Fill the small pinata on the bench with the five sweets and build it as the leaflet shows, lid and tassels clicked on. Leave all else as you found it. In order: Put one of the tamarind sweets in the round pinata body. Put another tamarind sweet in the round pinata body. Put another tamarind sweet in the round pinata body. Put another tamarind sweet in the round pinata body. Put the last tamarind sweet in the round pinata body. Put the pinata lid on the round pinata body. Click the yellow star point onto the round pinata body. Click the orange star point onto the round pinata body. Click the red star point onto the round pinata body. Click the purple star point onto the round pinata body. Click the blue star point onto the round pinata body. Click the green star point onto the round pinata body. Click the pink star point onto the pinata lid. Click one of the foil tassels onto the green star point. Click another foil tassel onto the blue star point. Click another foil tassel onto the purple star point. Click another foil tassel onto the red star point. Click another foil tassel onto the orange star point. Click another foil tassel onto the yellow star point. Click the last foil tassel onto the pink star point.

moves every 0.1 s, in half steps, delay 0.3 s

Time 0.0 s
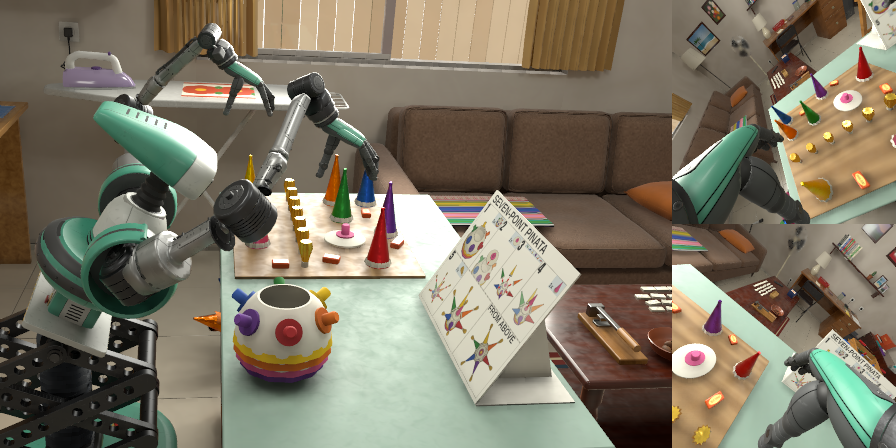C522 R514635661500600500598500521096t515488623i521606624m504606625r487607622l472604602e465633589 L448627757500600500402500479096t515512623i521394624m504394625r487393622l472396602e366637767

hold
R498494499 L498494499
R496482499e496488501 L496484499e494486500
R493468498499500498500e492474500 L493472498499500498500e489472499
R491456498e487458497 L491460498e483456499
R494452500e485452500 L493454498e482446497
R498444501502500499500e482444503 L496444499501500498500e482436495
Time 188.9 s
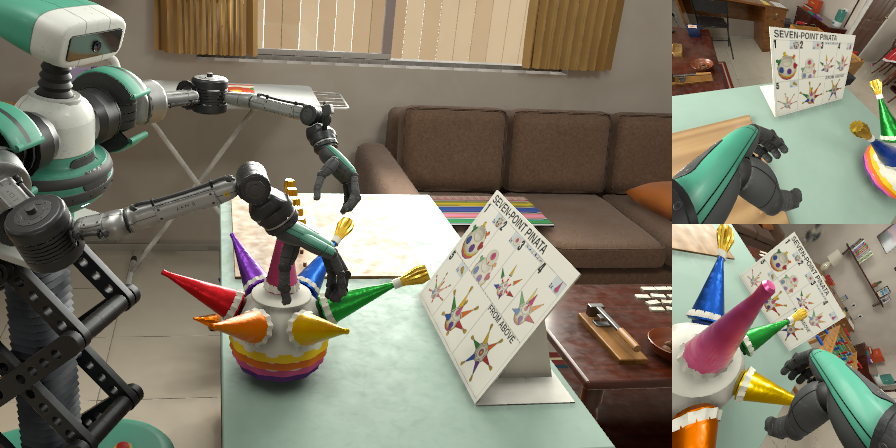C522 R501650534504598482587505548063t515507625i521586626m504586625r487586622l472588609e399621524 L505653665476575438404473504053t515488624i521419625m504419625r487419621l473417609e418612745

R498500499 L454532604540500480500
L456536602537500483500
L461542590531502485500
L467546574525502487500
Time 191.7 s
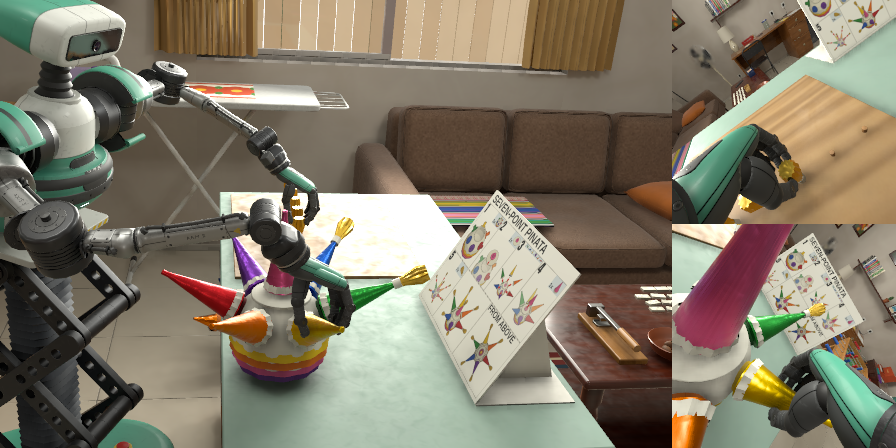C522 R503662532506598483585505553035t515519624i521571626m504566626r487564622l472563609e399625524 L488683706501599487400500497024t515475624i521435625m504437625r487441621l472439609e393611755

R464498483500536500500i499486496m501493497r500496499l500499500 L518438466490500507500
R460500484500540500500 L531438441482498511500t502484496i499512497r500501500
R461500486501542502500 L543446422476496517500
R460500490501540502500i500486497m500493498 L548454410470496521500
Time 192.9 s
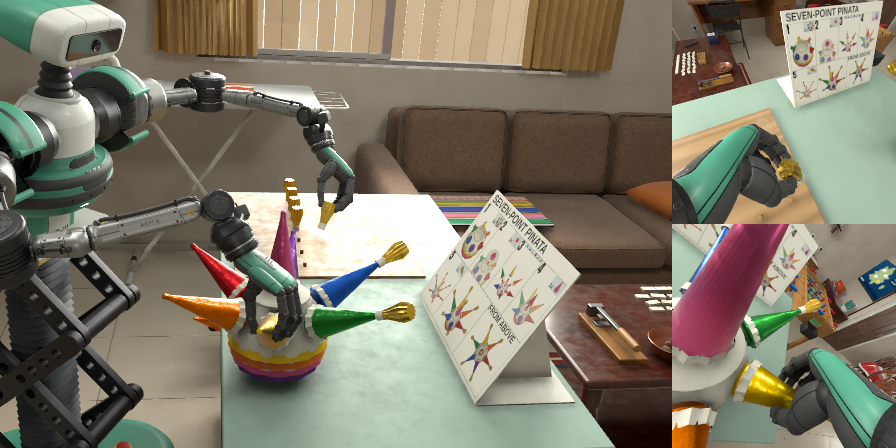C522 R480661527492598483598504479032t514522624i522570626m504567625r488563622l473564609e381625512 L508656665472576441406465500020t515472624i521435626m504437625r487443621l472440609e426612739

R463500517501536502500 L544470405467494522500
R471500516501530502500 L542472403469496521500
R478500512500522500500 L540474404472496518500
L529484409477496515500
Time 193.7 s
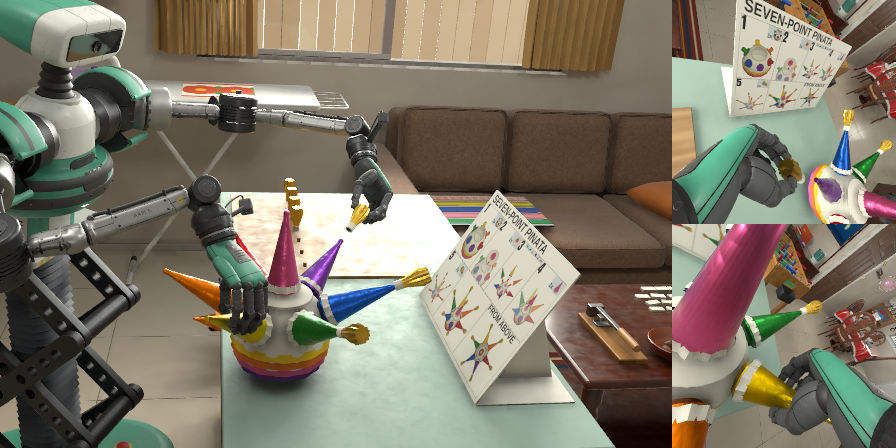C522 R469661531487598486584504446032t515522624i522570626m504567625r488563622l473564609e380626511 L524645625459535416420442515020t515472624i522435626m504437625r487443621l472440609e447617708

Le501496502
L498502501500500500500
hold
hold
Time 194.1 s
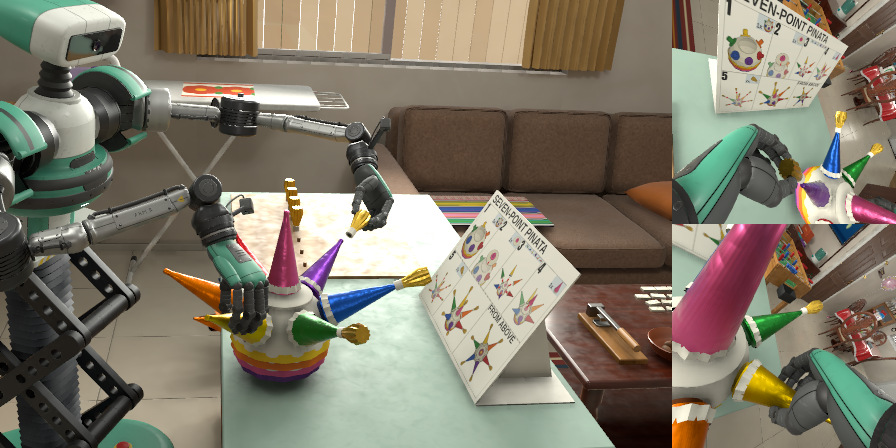C522 R469661531486598487584505446032t515522624i522570626m504567625r488562622l473564609e380626512 L523645621460533415420441515021t515472624i522435626m504437625r487443621l472440609e447617707

hold
hold
L492502500498498501500
L484506500498496499500
L483506499
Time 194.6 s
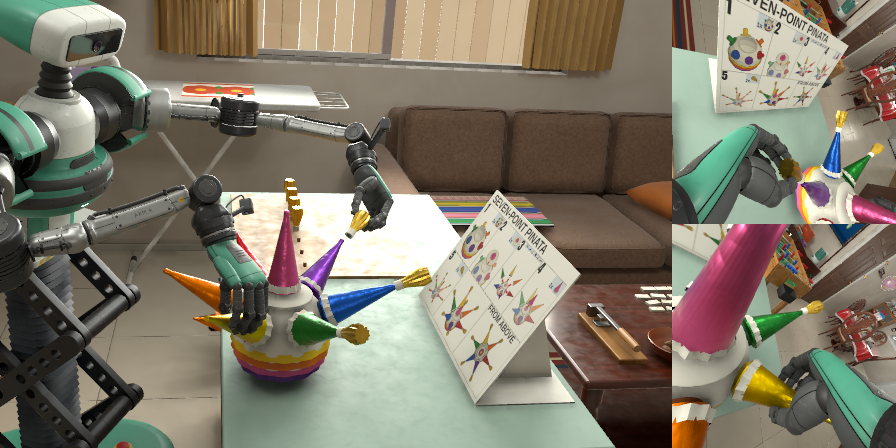C522 R469661531486598487584505446032t515522624i522570626m504567625r488562622l473564609e380626512 L523645621460533415420441515021t515472624i522435626m504437625r487443621l472440609e447617707

L490504494
L493504491
L495506491
L495504491
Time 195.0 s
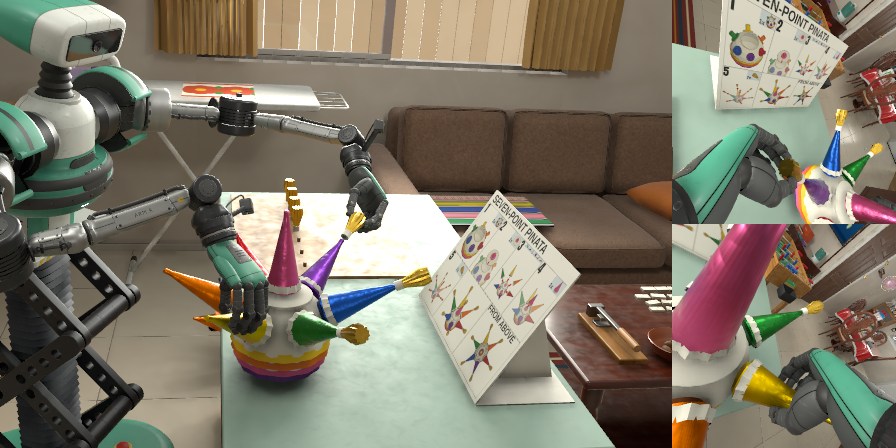C522 R469661531486598487584505446032t515522625i522570626m504567625r488562622l473564609e380626511 L520646620461532414420442514021t515472624i522435626m504437625r487443621l472440609e446618711

L493504491
L493504491
L496504493
hold
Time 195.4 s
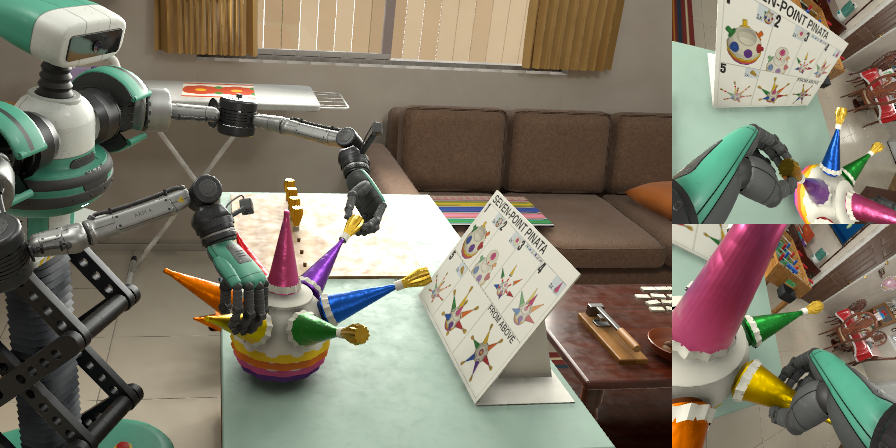C522 R469661531486598487584505446031t515522624i522570626m504567625r488562622l473564609e380626512 L519647618461532414420442515021t515472624i522435626m504437625r487443621l472440609e446619710

hold
hold
R501500502t505531491i499483495m500493498r500496498 L493490491507500496500t503473490i499519493m500510496
Rt505532489i499482494m500492497 L489482482512500492500t503471489i499520493
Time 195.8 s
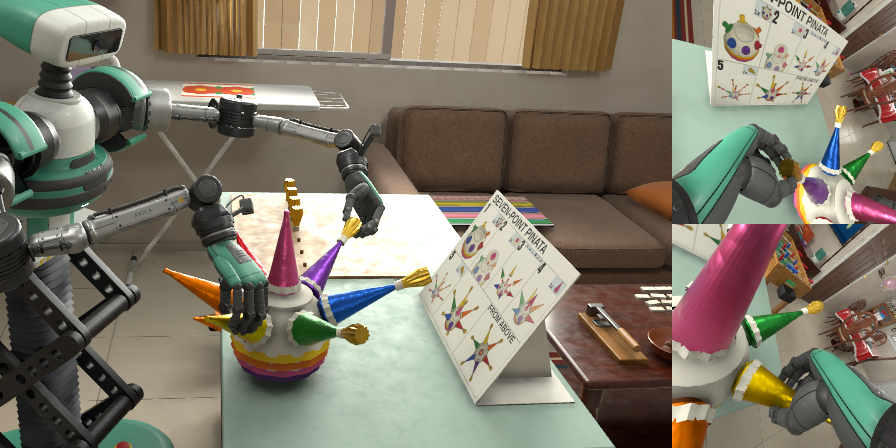C522 R469661531486598487584505446031t515522624i522570626m504567625r488562622l473564609e380626512 L519648617461532414420442514021t515472624i522435626m504437625r487443621l472440609e446619710

R501502504t506533489r500495498 L488486480t503470489i498521493m500511496r500501500l500501500
R501504504 L492498486504500499500
R504504505 L492506488
R507506509 L492510486
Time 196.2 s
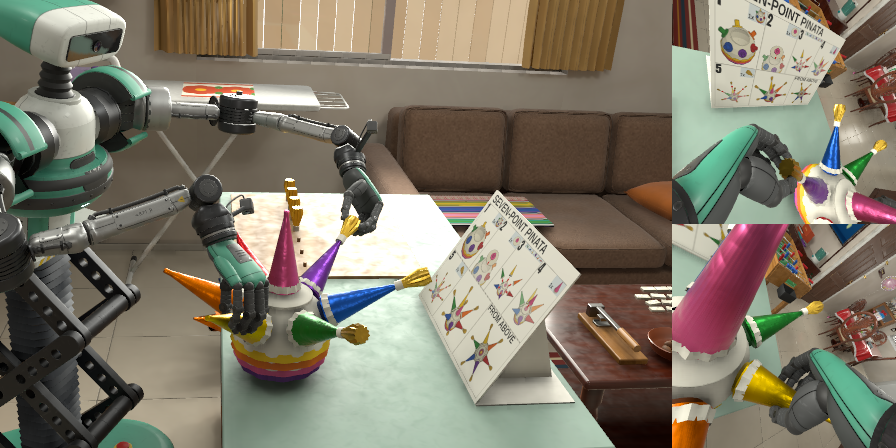C522 R469661531486598487584505446031t515523624i521569625m504567625r487562621l473564609e380626512 L517646615463538415418444511020t515471624i522435626m503438625r487443621l472441609e446616710

L491512484
R504506507 L489512482
hold
L490508486
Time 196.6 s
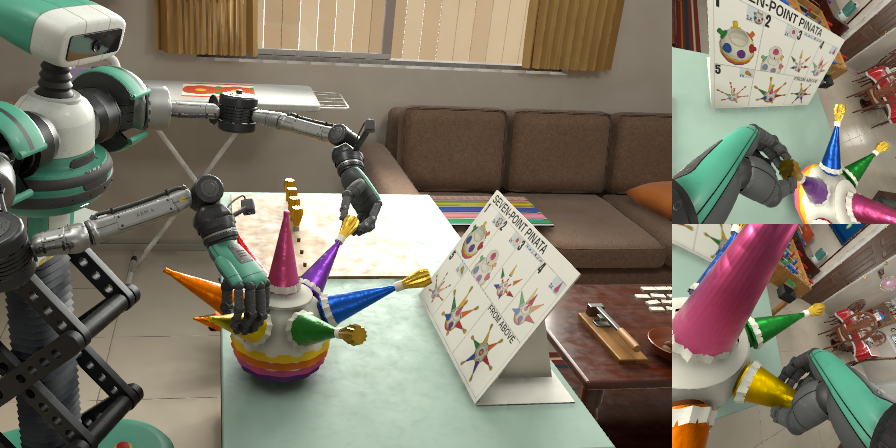C522 R469661532486598486584504446030t513523624i521569625m504567625r487563622l473564609e381626512 L517646614463539415417444510020t515472624i521435626m503438625r487444621l472441609e446616710

R501502504 L495504491
R499500502t510531489i499483495 L498500499
R498500501 L501496504
R498500499 L505494509
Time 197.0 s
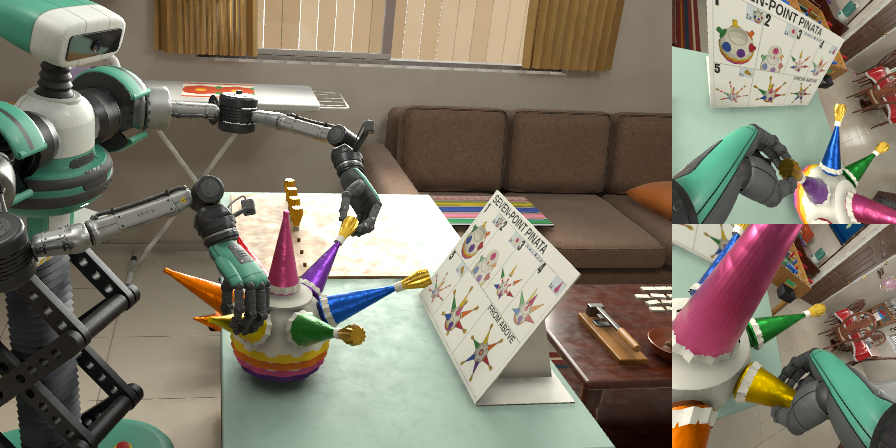C522 R469662532486598486584504446029t513523624i521569625m504567625r487563622l473564609e381626512 L517646614463539415418444511020t515472624i521435626m503438625r487444621l472441609e446616710

L505492509
L504494507t502474491i500519493m501508497
L503496503
hold
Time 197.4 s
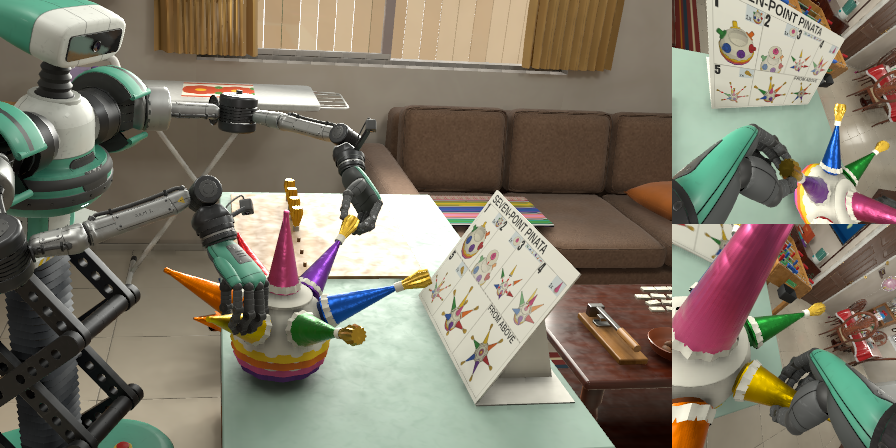C522 R469661531486598487584505446030t515523624i521569625m504567625r487562621l473564609e380626512 L517645615462539416418444511020t515472624i521435626m503438625r487444621l472441609e446616710

Lt501478493i498516494m501507497
R500500500
Rt506524493i499486496m500494498r501496499 L500502500t501483495i498512496m501505498
Rt502508498i500495499m500498499r500499500 L496506493t501494498i500504499m500502499
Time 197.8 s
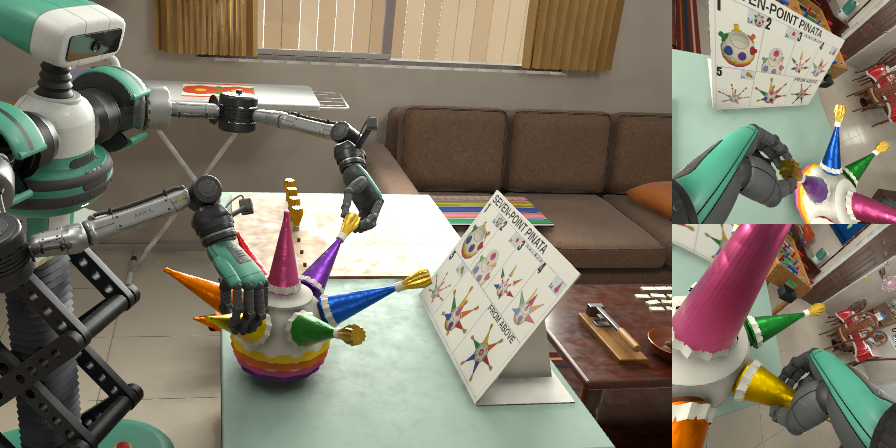C522 R469661531486598487584505446030t515523624i521569625m504567625r487562621l473564609e380626512 L518645616462539416418444511020t514472624i522436626m503438625r487444621l472441609e446616710

Rt500499500i500501500m500501500r500501500 L492510488t501500500i501499500m500499500r500499500l500499500
Rt500499500m500502500r500502500l500502500 L496512495496500501500t500501500i501499500m500499500r500498500l500498500
R500498500t500499500i500502500m500502500r500502500l500503500 L502514506493500504500t500501500i501498500m500498500r500497500l500497500
R502488501t501499500i500502500m500502500r500503500l500504500 L505520511491500507500t500501500i500498500m500497500r500497500l500497500
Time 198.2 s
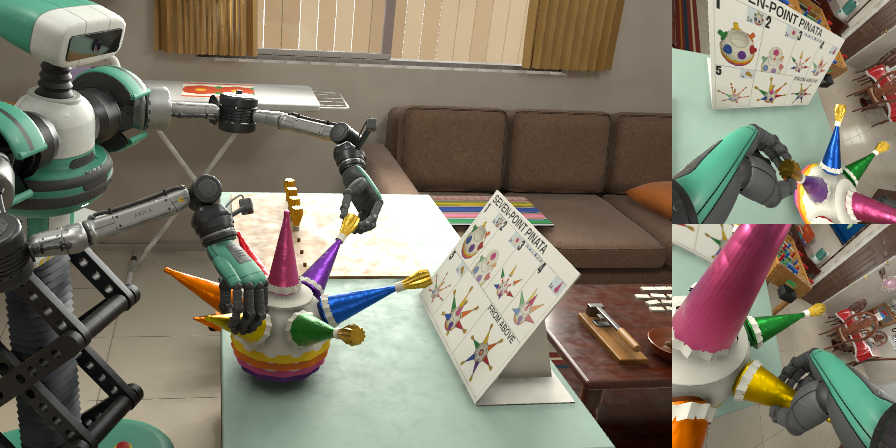C522 R469661531486598487584505446032t514521624i521570625m504567625r487563622l473564609e380626512 L517646614462539416418444511022t514474624i522435626m503438625r487443621l472441609e446616710

R505470503t501495500i500506500m500506500r500507500l500508500 L506520513491500507500t500504500i500495500m500493500r500493500l500493500e498510501
R506444507t501491500i500511500m500511500r500515500l500513500 L508508514t500509500i499490500m500489500r500484500l500487500
R507424510t500491500m500512500l500515500 L510492520t500513500i499487500m500485500r500480500l501484501
R504430507i500506500r500512500l500511500 L518474536t501511500i499489500m501487500r500484500l500486500
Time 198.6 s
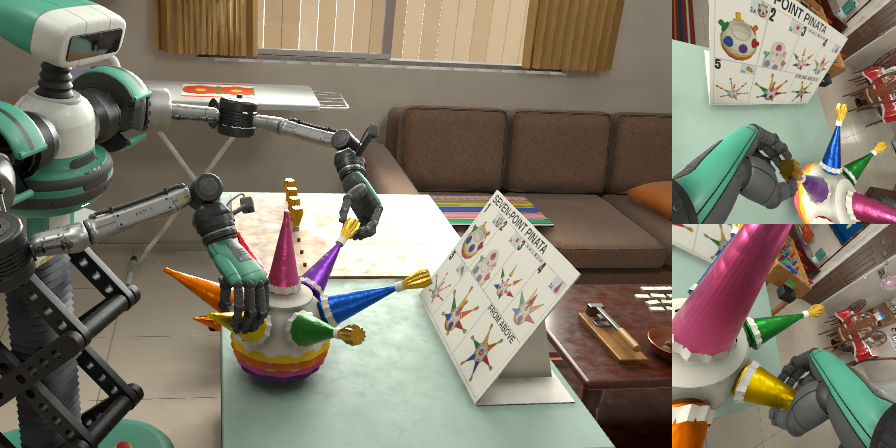C522 R469659531486598487584505446037t515519624i521573625m504570625r487567622l473568609e381625512 L518649616461532414420442514028t514476625i523432626m503434625r487439621l472437609e446619710

R501450502t500498500l500506500 L525456551503500497500r500490500l501490499
R498474501l500503500 L519430538507500494500l500493499
L508414514510500493500
L499428498509500495500
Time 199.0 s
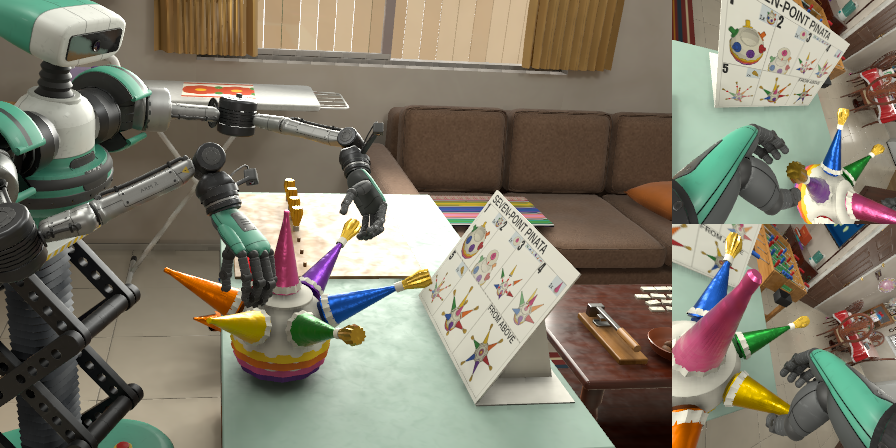C522 R470646533486598487584504446056t515511624i521582625m504582625r487582622l472584609e384621513 L522645623461532414420442514055t515488625i522418626m504418625r487419621l472420610e446617711

L498456494
L499482496502502499500
hold
L500500500500500500500
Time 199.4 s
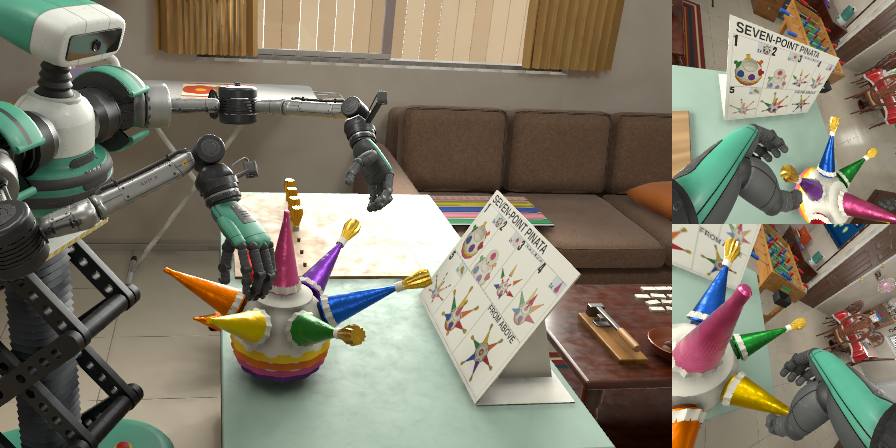C522 R470645533486598487584505446056t515511624i521583625m504582625r487583622l472585609e385621513 L523632625463538415418444511056t515489625i521418626m504417625r487417622l472415609e446611711

hold
R500498500502500499500 L498498501
hold
hold
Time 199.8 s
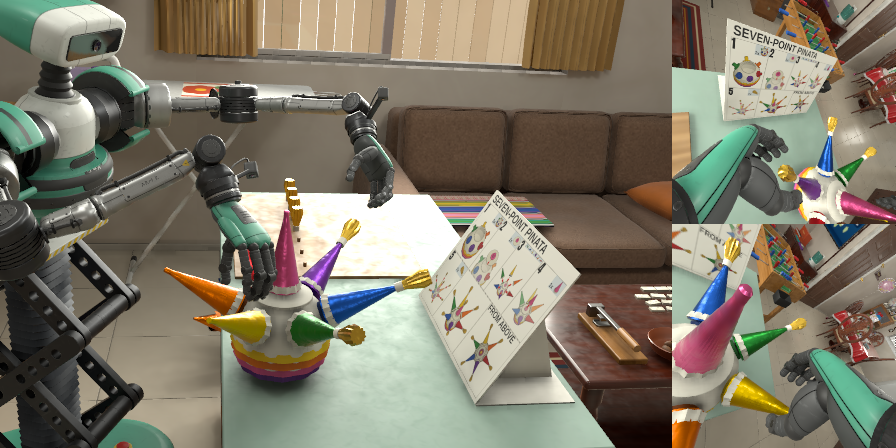C522 R470645533486598487584505446056t515511624i521583625m504582625r487583622l472585609e385621513 L523631624462539416418444511056t515489625i522418626m504417625r487417622l472415609e447610710

R500502500 L500502500
Re498490499 Le500492500
R500502500e494482500 L500502500e497486497
Re492478502 Le495480495
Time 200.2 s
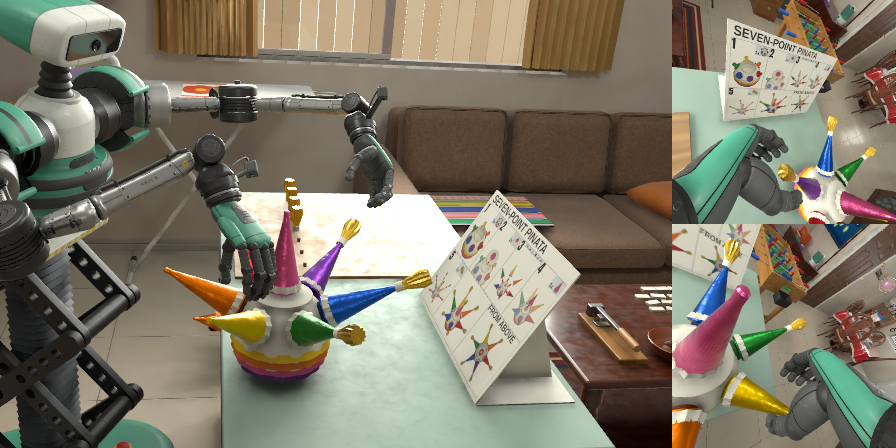C522 R470645533486598488584505446056t515511624i521583625m504582625r487583622l472585609e385621513 L523630625462539416418444511056t515489625i522418626m504417625r487417622l472415609e446610710

Re491476505 Le494478493
Re489474505 Le493478491
R500500500e489472505 Le493476491
Re491474505 Le495478491
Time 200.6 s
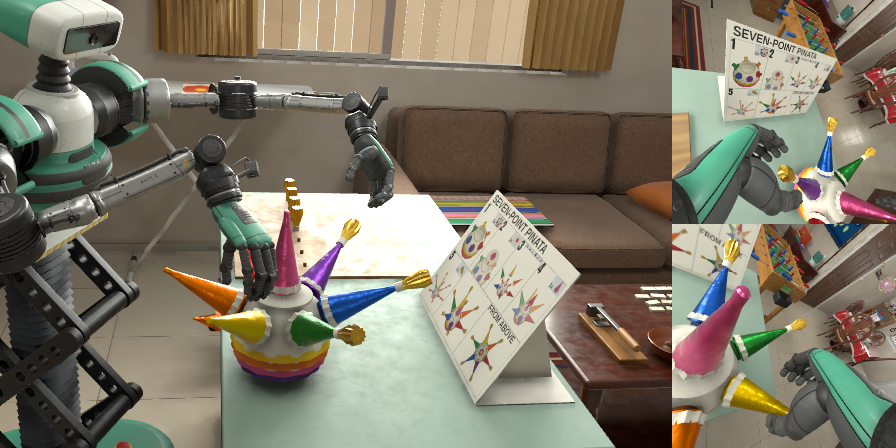C522 R470645533486598487584505446056t515511624i521583625m504582625r487583622l472585609e383617513 L523631625462539416418444511056t515489625i521418626m504417625r487417622l472415609e446607710

Re493480504 L500502500e496484493
R500498500 L500496500e495488497
L500498500
hold
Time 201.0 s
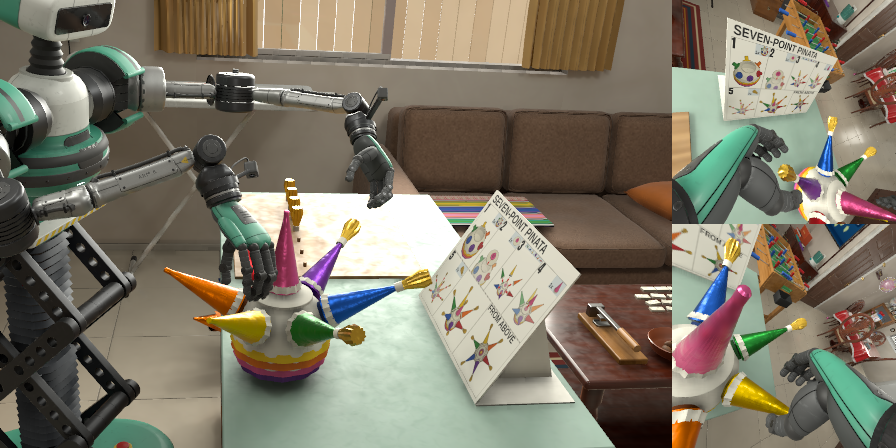C522 R470645533486598487584505446056t515511624i521583625m504582625r487583622l472585609e381611514 L523631625462539416418444511056t515489625i522418626m504417625r487417622l472415609e444602708

hold
hold
hold
hold
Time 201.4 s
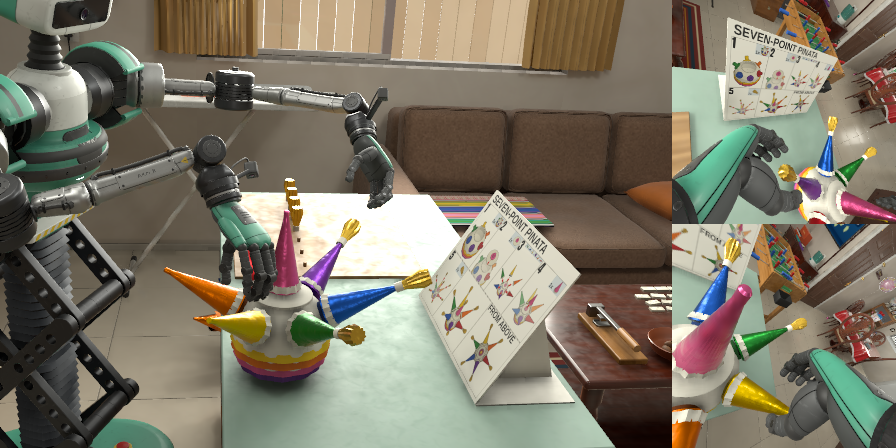C522 R470645533486598487584505446056t515511624i521583625m504582625r487583622l472585609e381611514 L523631624462539416418444511056t515489625i522418626m504417625r487417622l472415609e444602707

B503492499
B510479499
B517465500
B521458500
B521457499
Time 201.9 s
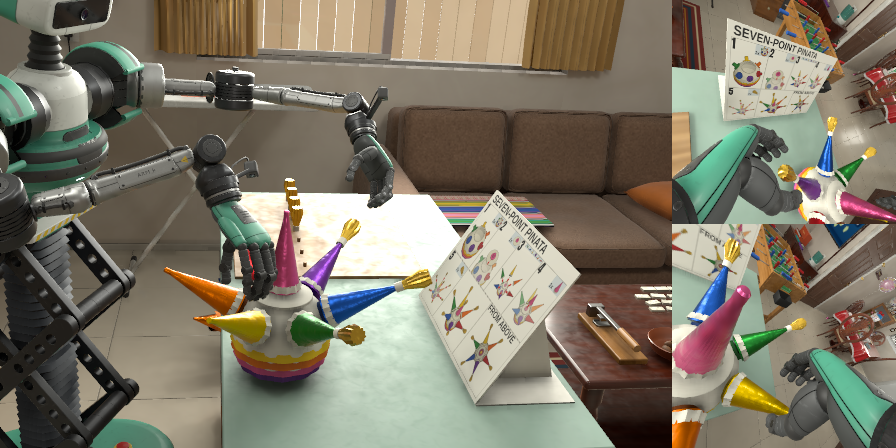C522 R470644532486598487584504445056t515511624i521583625m504582625r487583622l472585609e381611510 L523630624462538416418444511056t515489625i521418626m504417625r487417622l472415609e445602703

B517465499
B510479500
hold
hold
